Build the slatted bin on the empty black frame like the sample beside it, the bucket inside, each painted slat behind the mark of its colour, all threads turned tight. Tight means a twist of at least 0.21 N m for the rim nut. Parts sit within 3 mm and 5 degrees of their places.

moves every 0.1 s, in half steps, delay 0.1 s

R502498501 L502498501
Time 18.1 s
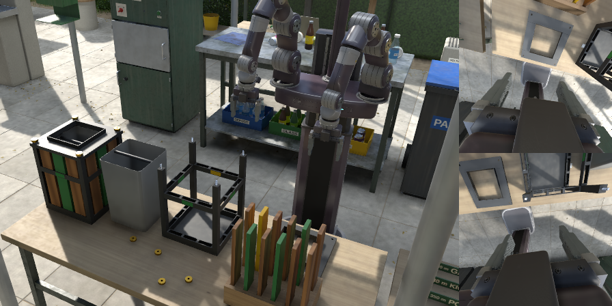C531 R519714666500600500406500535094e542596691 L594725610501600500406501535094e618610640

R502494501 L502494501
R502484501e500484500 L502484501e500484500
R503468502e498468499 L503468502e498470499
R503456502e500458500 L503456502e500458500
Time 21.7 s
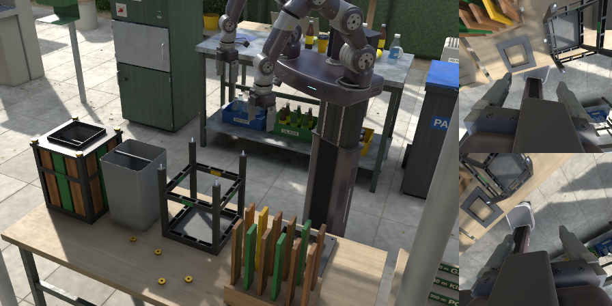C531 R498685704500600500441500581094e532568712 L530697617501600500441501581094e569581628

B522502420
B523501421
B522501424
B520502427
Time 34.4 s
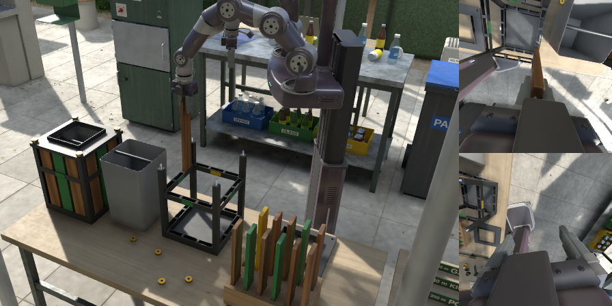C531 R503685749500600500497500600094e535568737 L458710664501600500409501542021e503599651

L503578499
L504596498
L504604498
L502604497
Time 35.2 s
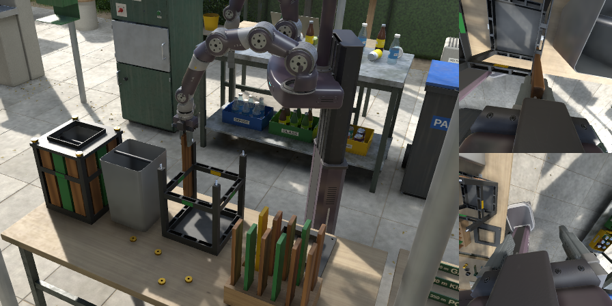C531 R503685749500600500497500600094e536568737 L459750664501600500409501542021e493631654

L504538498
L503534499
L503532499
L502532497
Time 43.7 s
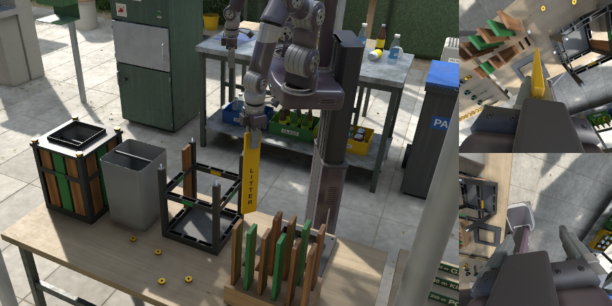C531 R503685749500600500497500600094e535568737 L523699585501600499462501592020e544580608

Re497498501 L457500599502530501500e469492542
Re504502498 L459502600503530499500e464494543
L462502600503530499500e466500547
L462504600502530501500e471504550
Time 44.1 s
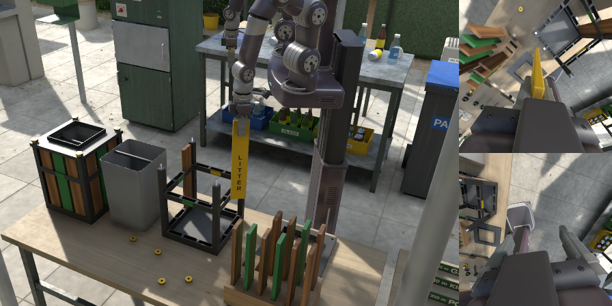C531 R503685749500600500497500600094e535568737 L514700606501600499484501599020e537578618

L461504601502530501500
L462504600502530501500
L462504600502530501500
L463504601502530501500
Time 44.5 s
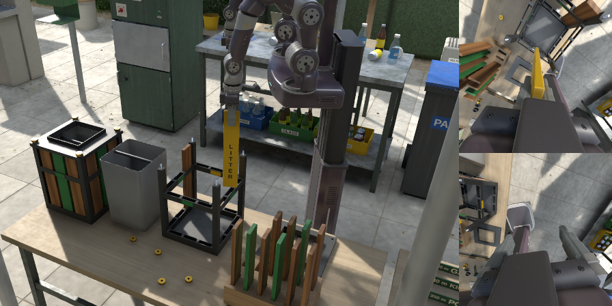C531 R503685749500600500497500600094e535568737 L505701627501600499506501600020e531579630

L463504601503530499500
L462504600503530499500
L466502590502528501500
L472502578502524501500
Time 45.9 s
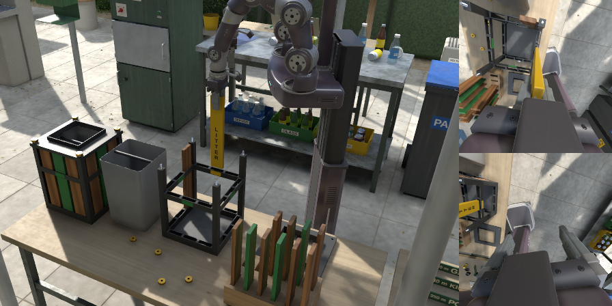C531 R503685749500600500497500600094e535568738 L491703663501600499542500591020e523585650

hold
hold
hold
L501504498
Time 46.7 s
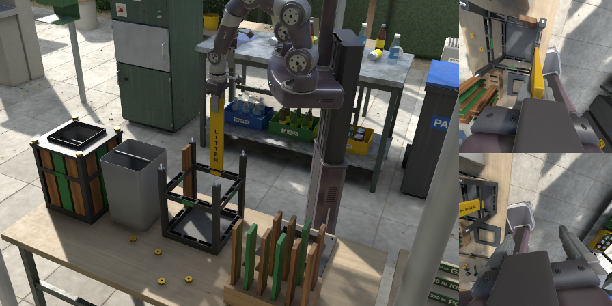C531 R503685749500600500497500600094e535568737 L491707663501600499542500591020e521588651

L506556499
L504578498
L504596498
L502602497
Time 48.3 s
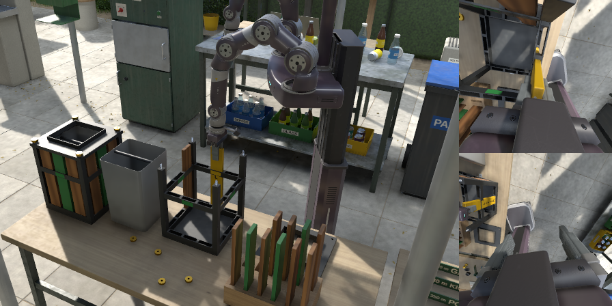C531 R503685749500600500497500600094e535568737 L492764663502600499542500591020e503638658

hold
hold
hold
L504502498500500500517
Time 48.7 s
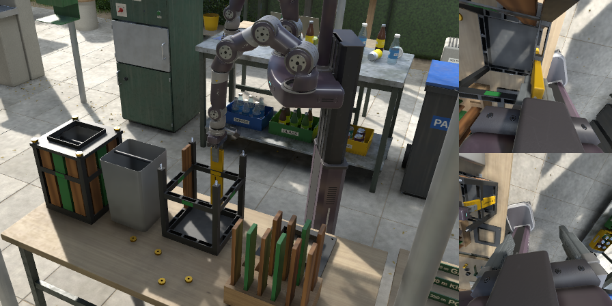C531 R503685749500600500497500600094e535568738 L492765663501600500542500591021e503639658

hold
hold
hold
L501490498
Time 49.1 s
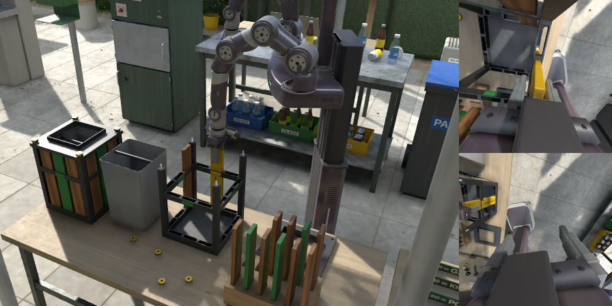C531 R503685749500600500497500600094e535568737 L492766663501600500542500591038e503639658

L501478498
L501458498
L503434499
L503420495
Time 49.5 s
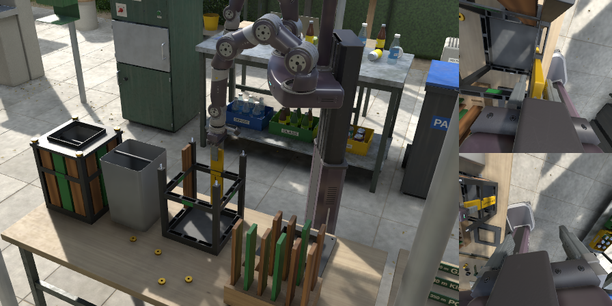C531 R503685749500600500497500600094e535568737 L492761663501600500542500591038e503634658

L503416488499500502500
L505428482
L507448476500498500500
L508464467500490500500
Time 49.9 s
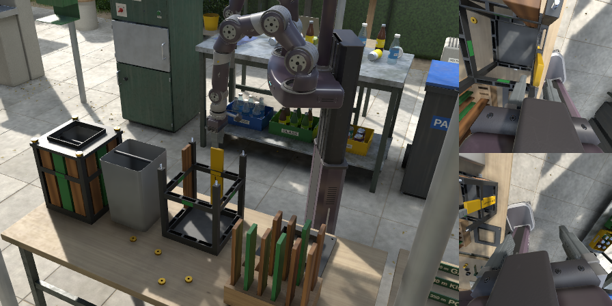C531 R503685749500600500497500600094e535568738 L492744661500600499542501591038e506618656

L509472455500480500500
L512478438501472498500
L516486419501468498500e502484436
Re503502499 L519492407500466500500e519494426
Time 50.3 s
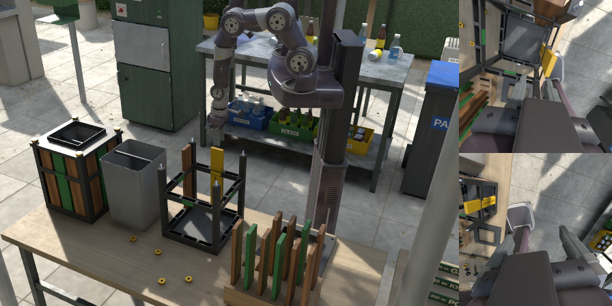C531 R503685749500600500497500600094e535568738 L493737651500600500529500596038e507611648

L521496401500464500500e519498421
Re499500502 L522498396500462500500e520500420
L520500398498462499500e520502420
L522498396498464499500e516500422
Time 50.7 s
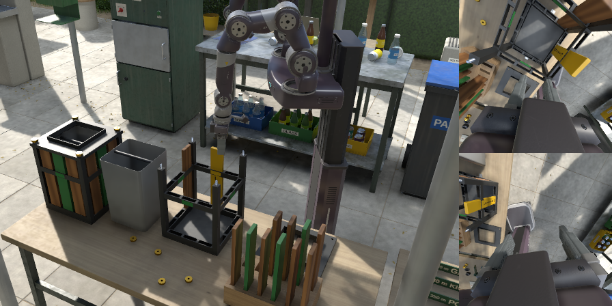C531 R503685749500600500497500600094e535568737 L497736631500600501503499600038e511610631

Re500500500 L520498398498464499500e518500423
L519498397500464500500
L520498398500464500500
L522498396498462499500
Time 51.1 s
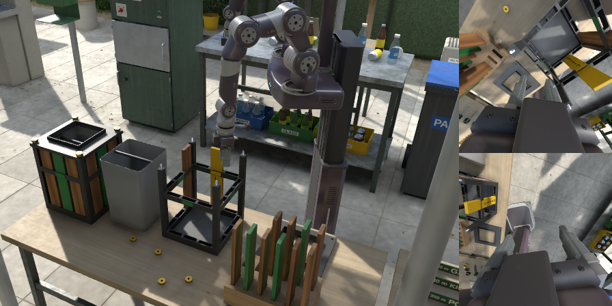C531 R503685749500600500497500600094e535568737 L501736609500600501475499597038e515610613

L520498398497464501500
L520498398498464499500
L520498398498464499500
L520498398497464498500
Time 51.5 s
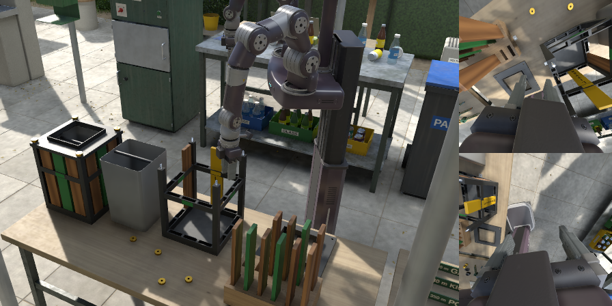C531 R503685749500600500497500600094e535568737 L505736587500600502450499586038e521611598

L520498398497462498500
L520498398498462499500
L519498400498464499500
L518498401497464501500
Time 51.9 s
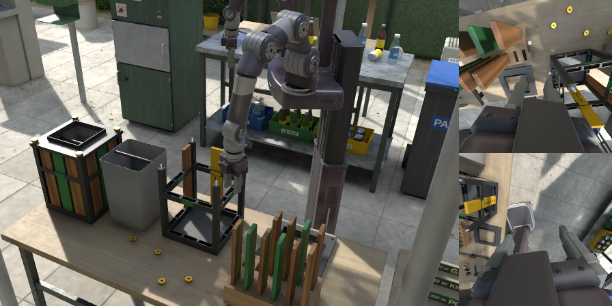C531 R503685749500600500497500600094e535568737 L509736565501600502428499569038e527614586

L518502409497464501500
L515508428498470499500
L510514449498476499500
L506524466498484499500
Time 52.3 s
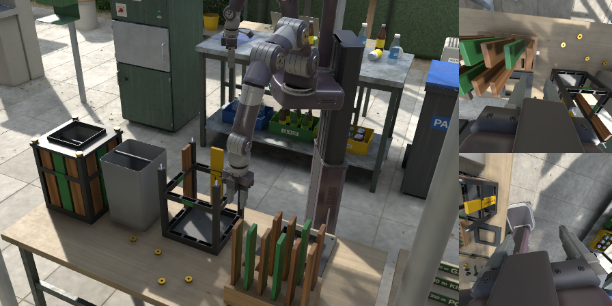C531 R503685749500600500497500600094e535568737 L513737546501600501413500549038e532620576

L506540473
L505558482
L502574489
L501578498
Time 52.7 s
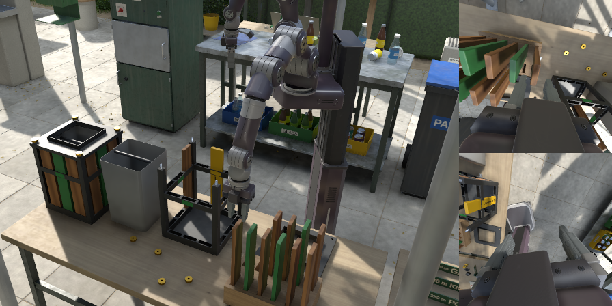C531 R503685749500600500497500600094e535568737 L514746539501600502409501542038e532630572

L502574501
L502556501
L502536504
L501518503
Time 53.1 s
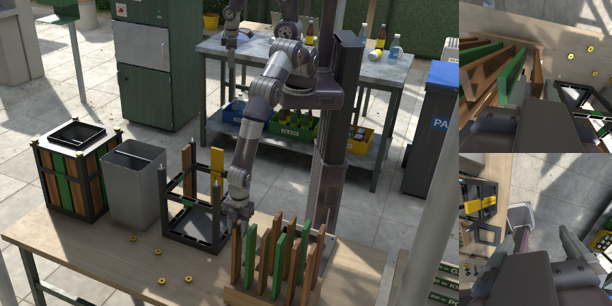C531 R503685749500600500497500600094e535568737 L514762539502600502409501542038e531645570

hold
hold
hold
hold
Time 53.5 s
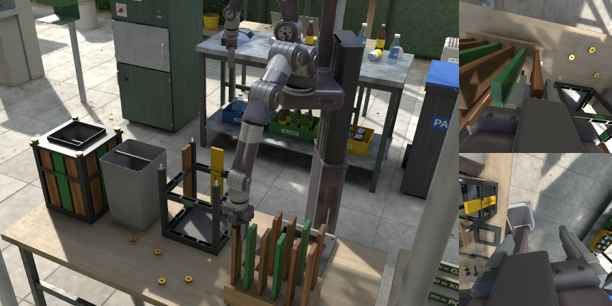C531 R503685749500600500497500600094e535568737 L514764539501600501409501542038e531647570

hold
L502498504
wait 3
L501498503500500500463
hold
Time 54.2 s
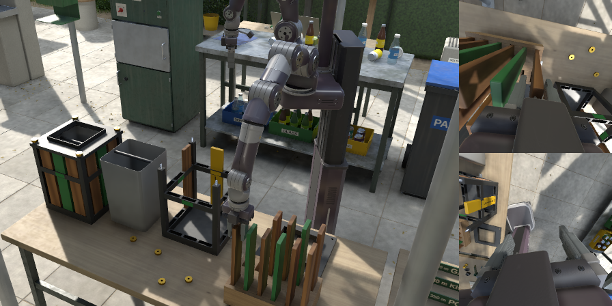C531 R503685749500600500497500600094e535568737 L514764539501600501409501542038e531647570

hold
hold
L502490501
L502478501
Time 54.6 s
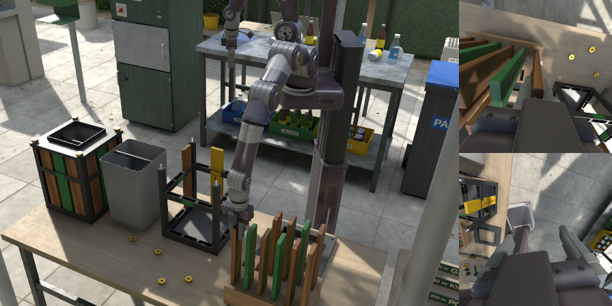C531 R503685749500600500497500600094e535568737 L514764539501600501409501542020e531647571

L502458501
L502436501
L501422503
L502420504
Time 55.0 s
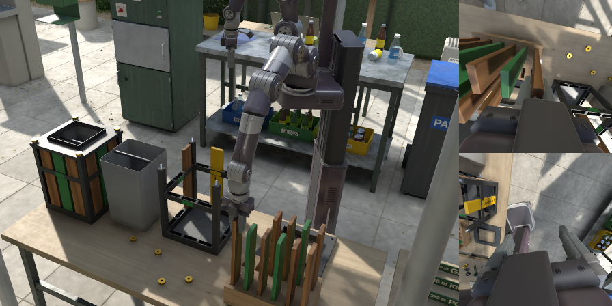C531 R503685749500600500497500600094e535568737 L513754539501600501409501542020e531639571

L501414503
L501404503
L498396506
L494396513
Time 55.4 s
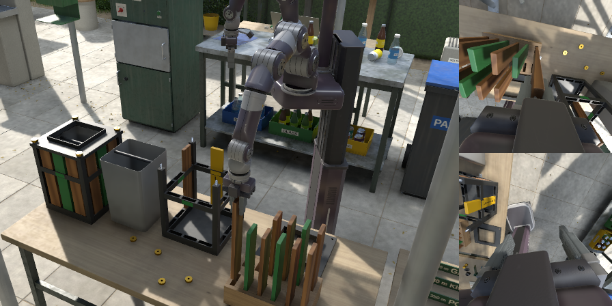C531 R503685749500600500497500600094e535568737 L513735539501600501409501542020e532623573

L487398523
L478402533
L468412544
L459422557
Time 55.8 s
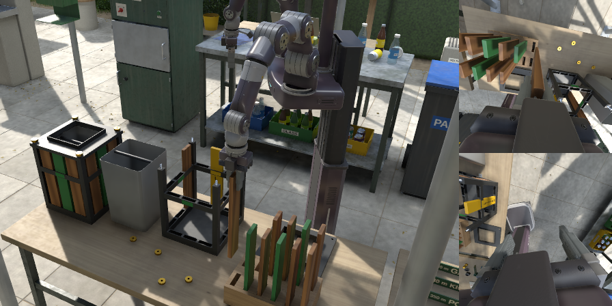C531 R503685749500600500497500600094e535568737 L509714544501600501409501542020e533605581

L451438569
L444452576
L441468581
L440480582
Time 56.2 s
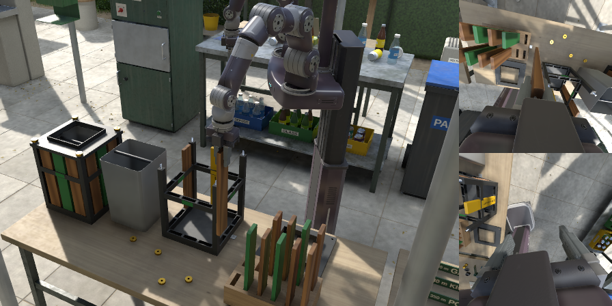C531 R503685749500600500497500600094e535568737 L498702559502600500409501542020e530594592

L439490587
L439498587
L437500586
L437500586
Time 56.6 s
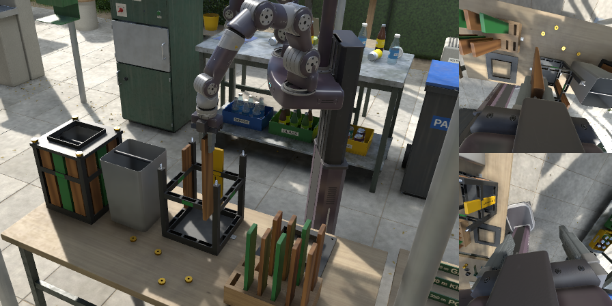C531 R503685749500600500497500600094e535568737 L484701577502600500409502542020e524592602

L439500584
L439500584
L437500586
L437500586
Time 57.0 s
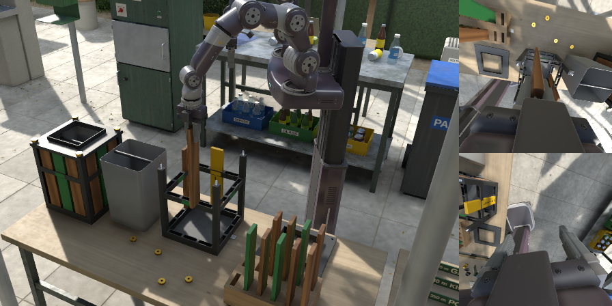C531 R503685749500600500497500600094e535568737 L471702595502600500409502542020e516594611

L437502586
L439500584
L439500584
L439500584
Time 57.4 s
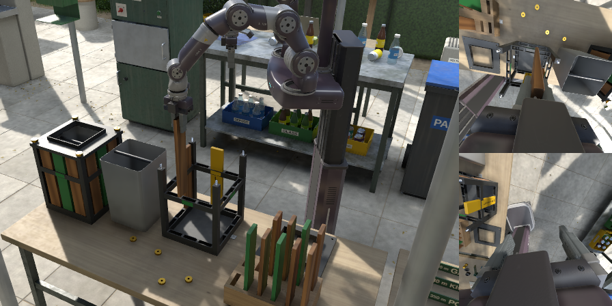C531 R503685749500600500497500600094e535568737 L457702613502600499409502542020e508598621

L445500579
L453500567
L464500550
L478498533
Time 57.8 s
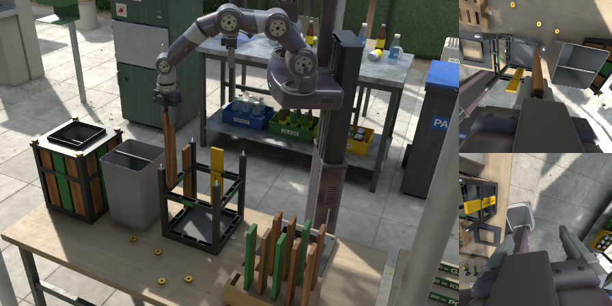C531 R503685749500600500497500600094e535568737 L446703628502600499409503542021e502604630

L488496518
hold
hold
hold
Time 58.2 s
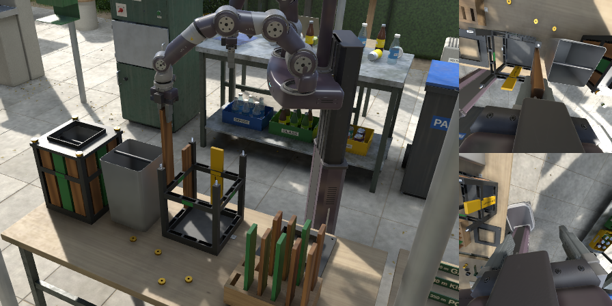C531 R503685749500600500497500600094e535568737 L443703632501600500409501542020e500606632

hold
hold
L503498499
L502498497
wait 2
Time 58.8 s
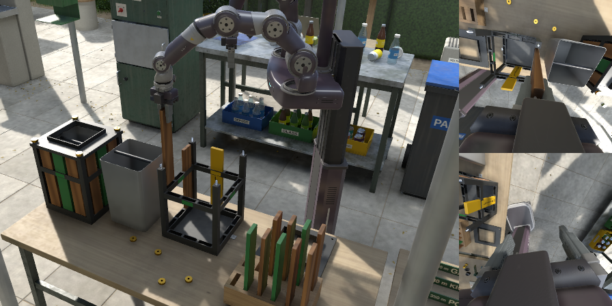C531 R503685749500600500497500600094e535568737 L443704631501600500409501542020e500606632

hold
L504504501
L504514501
L504524501
L503532499
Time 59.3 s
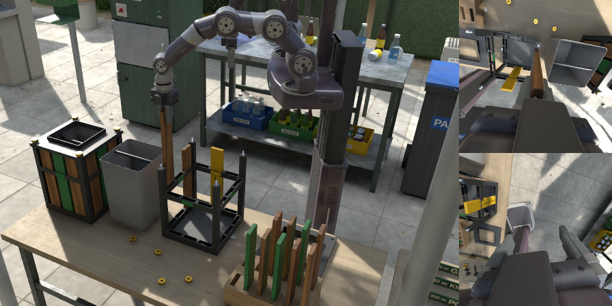C531 R503685749500600500497500600094e535568737 L443705631501600500409501542020e499607632

L503544499
L503558499
L503578499
L503596499
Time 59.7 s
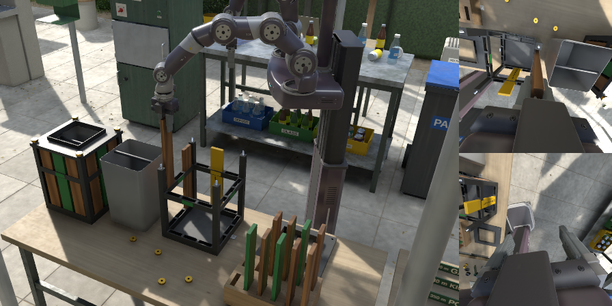C531 R503685749500600500497500600094e535568737 L443716631501600500409501542021e497614632

L503604499
L503604499
L504598501
L503586499
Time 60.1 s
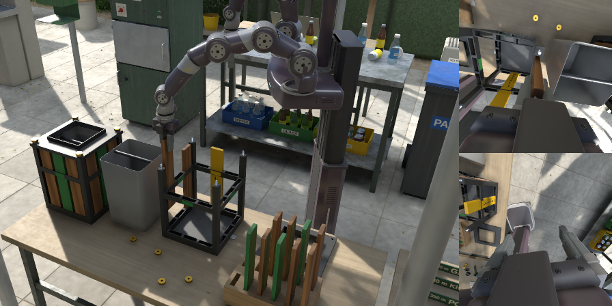C531 R503685749500600500497500600094e535568737 L443738631502600500409502542021e492632632

Re496500502 L503568499e503576499
L503550499
L503538499
L503534499
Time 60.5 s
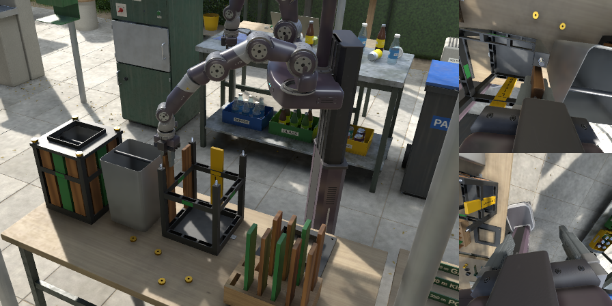C531 R503685749500600500497500600094e535568737 L443755631502600500409501542020e492648632

L503534499
L503532499
L503526499
L502520501
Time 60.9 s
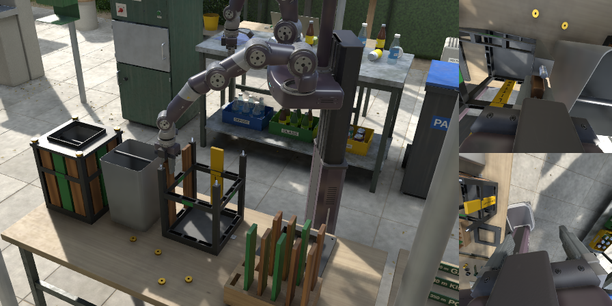C531 R503685749500600500497500600094e535568737 L443763631502600500409502542021e493657632

L503510499
hold
hold
hold
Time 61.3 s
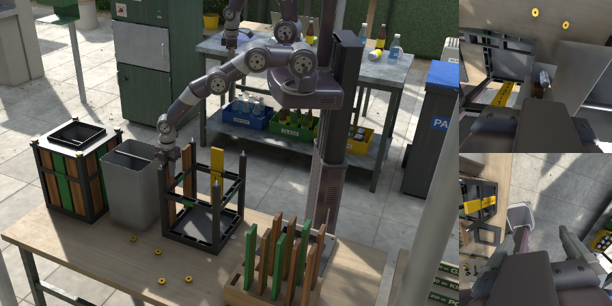C531 R503685749500600500497500600094e535568737 L443766631501600500409501542021e493660632

L503500499500500500517
hold
L503500499
hold
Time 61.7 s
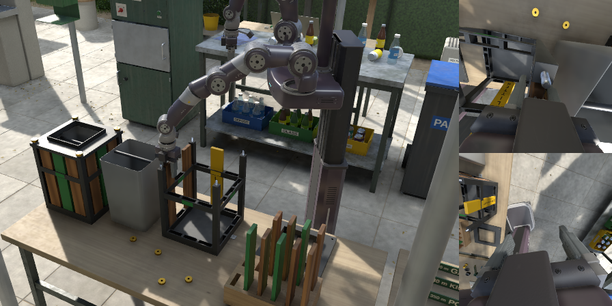C531 R503685749500600500497500600094e535568737 L443766631501600500409501542038e493660632

L502496501
L502484501
L501468498
L501442498
L506420499
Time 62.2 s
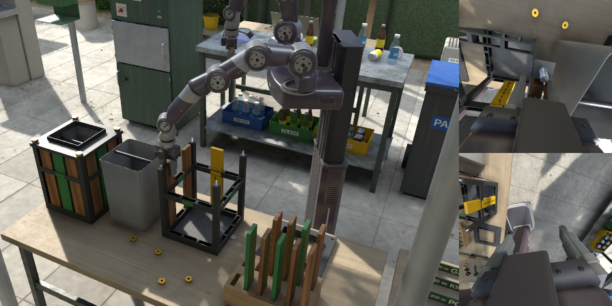C531 R503685749500600500497500600094e535568737 L443763631501600500409501542038e493656632

L512406493499500502500
L523406484
L542422470
L558444457
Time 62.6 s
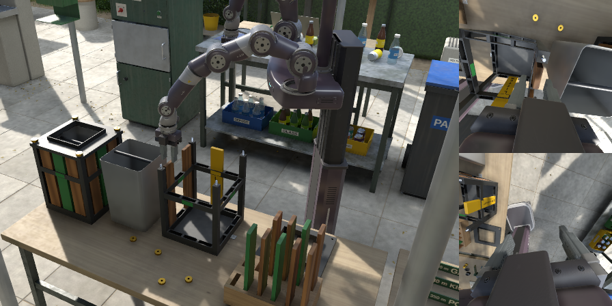C531 R503685749500600500497500600094e535568737 L445744630499600499409500542038e494636631

L574468444
L582486435
L586496433
L588498434
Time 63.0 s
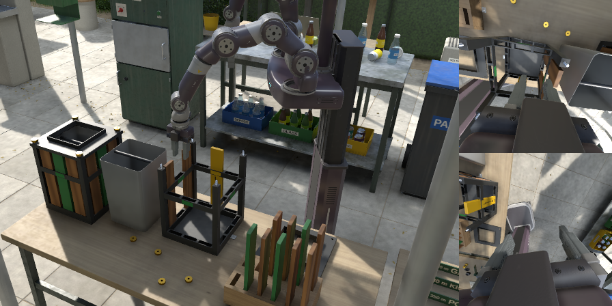C531 R503685749500600500497500600094e535568737 L460736619499600500409500542038e500621624

L588498434
L588498434
L588498434
L588498434
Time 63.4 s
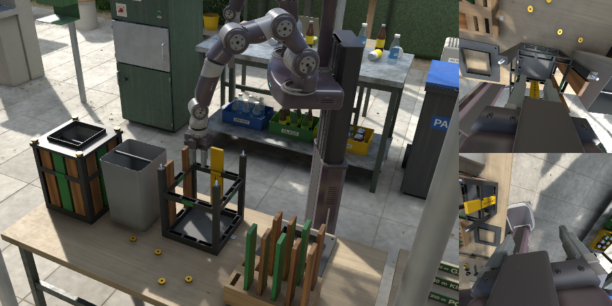C531 R503685749500600500497500600094e535568737 L478736605500600500409499542038e507615614

L588500434
L591500433
L591498433
L588498434
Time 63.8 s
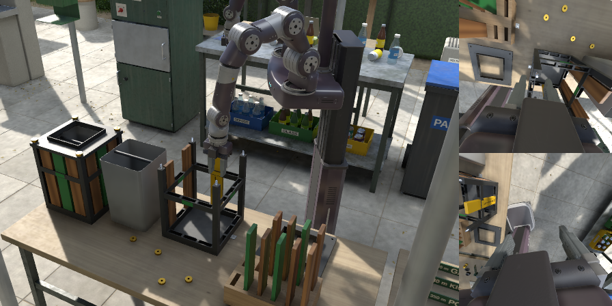C531 R503685749500600500497500600094e535568737 L497736591500600501409499542038e516612602

L588498437
L588498434
L590498435
L590498435
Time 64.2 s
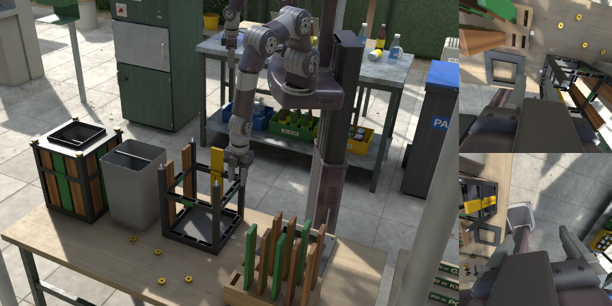C531 R503685749500600500497500600094e535568737 L515736577499600501409499542038e528611591

L590498435
L590500435499498497500
L586504437
L578514442
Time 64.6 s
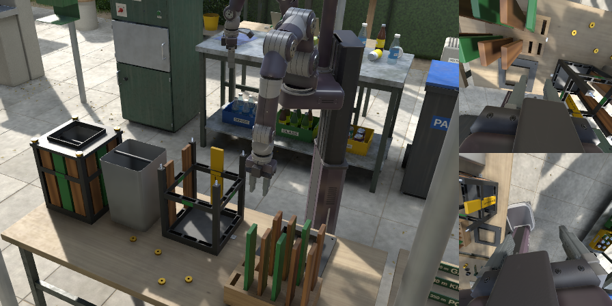C531 R503685749500600500497500600094e535568737 L533736563499600501409499542038e543611581

L562534455
L545556470
L526572483
L509582494
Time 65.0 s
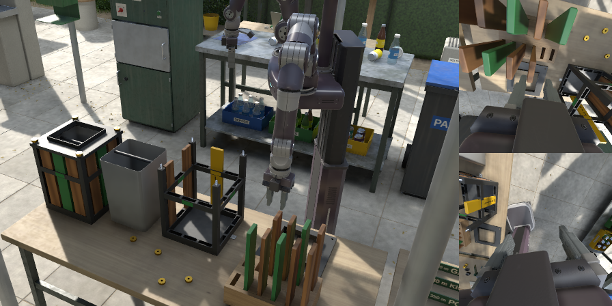C531 R503685749500600500497500600094e535568737 L547743553500600502409499542038e552619573

L503578499
L502570501
L502550501
L502530501
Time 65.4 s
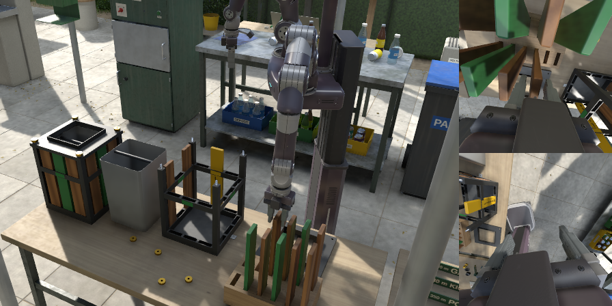C531 R503685749500600500497500600094e535568737 L548760552500600502409499542038e552635569

hold
L502502504
hold
hold
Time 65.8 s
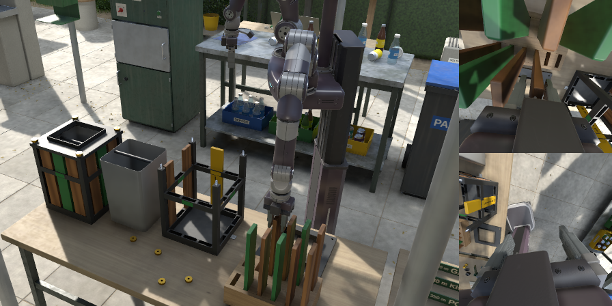C531 R503685749500600500497500600094e535568737 L548764552500600501409500542038e552639569

hold
hold
hold
L499498502
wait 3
L501498503500500500463
